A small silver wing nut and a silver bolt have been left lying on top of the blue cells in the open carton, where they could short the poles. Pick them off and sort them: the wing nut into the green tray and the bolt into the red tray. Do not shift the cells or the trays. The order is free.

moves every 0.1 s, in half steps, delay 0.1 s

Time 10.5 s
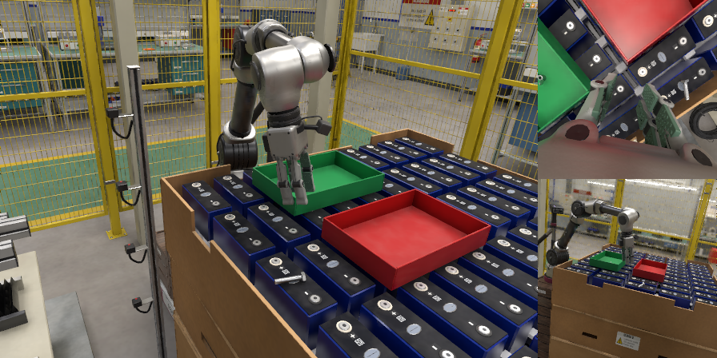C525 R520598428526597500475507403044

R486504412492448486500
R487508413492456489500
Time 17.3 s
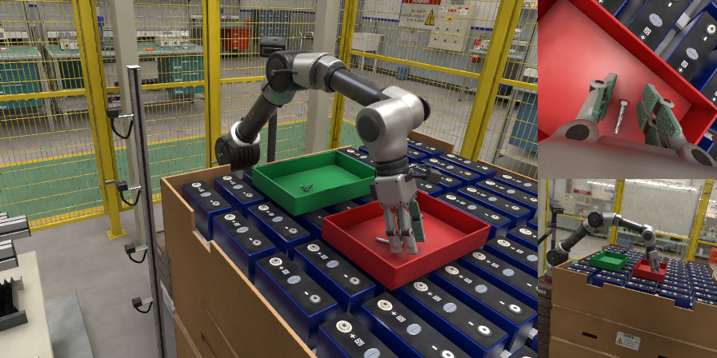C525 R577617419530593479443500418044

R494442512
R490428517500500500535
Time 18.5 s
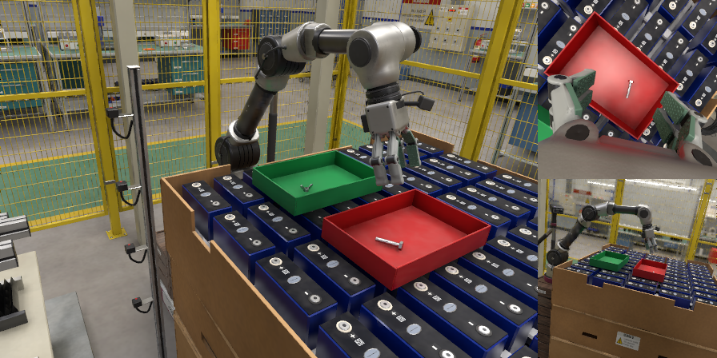C525 R571584429530593479443500418100

hold
hold
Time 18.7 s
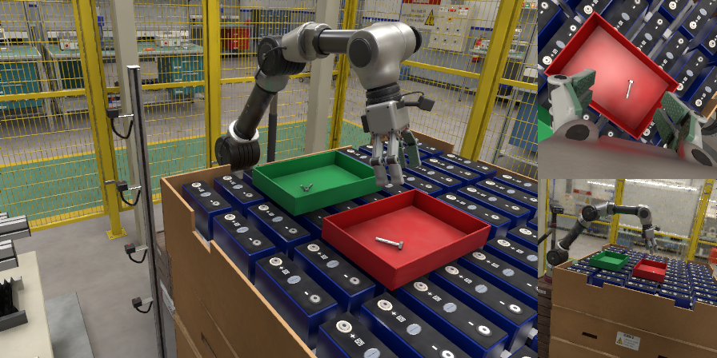C525 R571584429530593479443500418100

hold
hold
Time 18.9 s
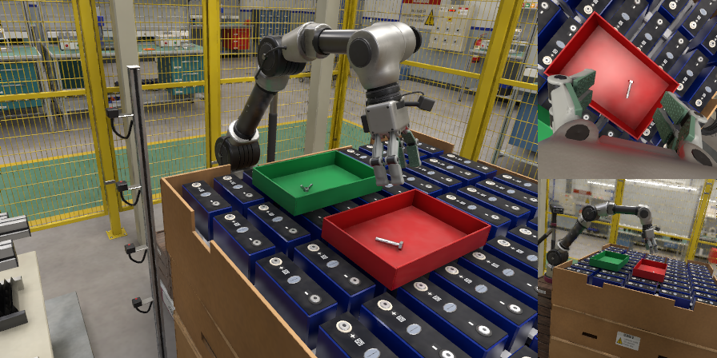C525 R571584429530593479443500418100

hold
hold
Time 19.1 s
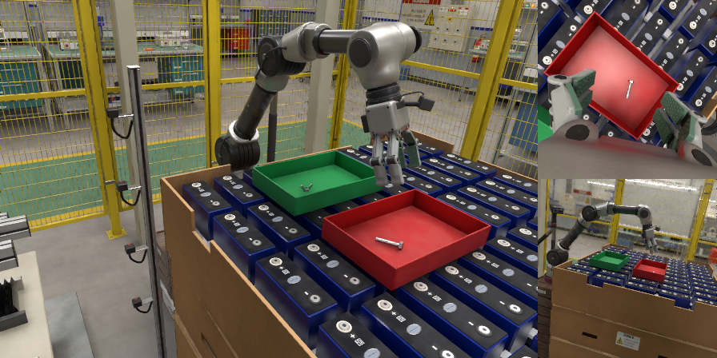C525 R571584429530593479443500418100

hold
hold
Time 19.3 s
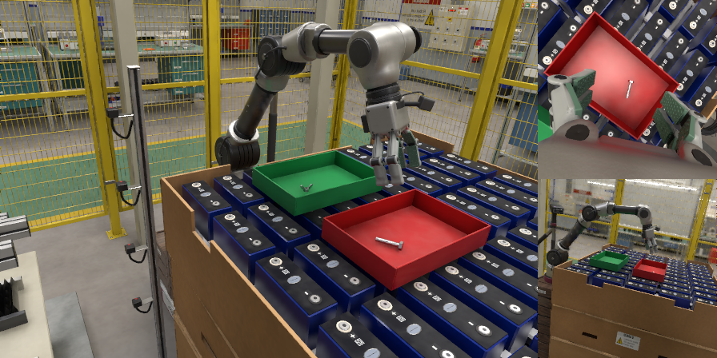C525 R571584429530593479443500418100

done
